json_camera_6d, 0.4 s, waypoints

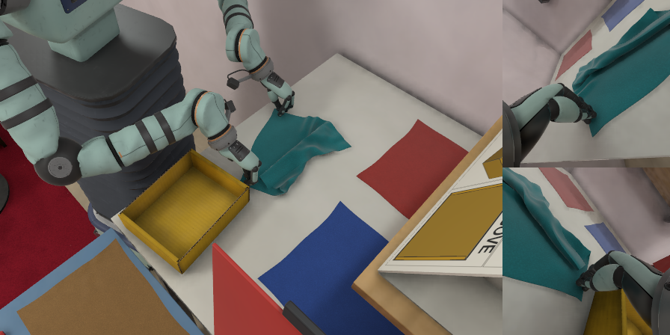R -6 25 924, 4 61 79, 79 47 -40, 0, tips 11 44 103, 18 39 104, 3 39 104. L 77 -146 1045, 6 59 80, -93 -26 26, 0, tips 11 -44 103, 18 -39 104, 3 -39 104. Base. Camera 780, -1 -58 -81
{"right": {"position": [-0.006, 0.025, 0.924], "rotation": [0.613, -0.643, 0.460, 0.789, 0.466, -0.401], "gripper": 0.000, "thumb": [0.011, 0.044, 0.103], "index": [0.018, 0.039, 0.104], "middle": [0.003, 0.039, 0.104]}, "left": {"position": [0.077, -0.146, 1.045], "rotation": [-0.367, 0.760, -0.536, -0.928, -0.262, 0.264], "gripper": 0.000, "thumb": [0.011, -0.044, 0.103], "index": [0.018, -0.039, 0.104], "middle": [0.003, -0.039, 0.104]}, "base": [0.000, 0.000, 0.000]}

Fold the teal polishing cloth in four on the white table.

{"right": {"position": [-0.006, 0.013, 0.916], "rotation": [0.478, -0.715, 0.510, 0.878, 0.376, -0.295], "gripper": 0.004, "thumb": [0.013, 0.029, 0.105], "index": [0.018, 0.048, 0.106], "middle": [0.003, 0.049, 0.105]}, "left": {"position": [0.076, -0.150, 1.036], "rotation": [-0.367, 0.757, -0.540, -0.930, -0.284, 0.234], "gripper": 0.002, "thumb": [0.012, -0.031, 0.104], "index": [0.018, -0.048, 0.106], "middle": [0.003, -0.047, 0.105]}, "base": [0.000, 0.000, 0.000]}
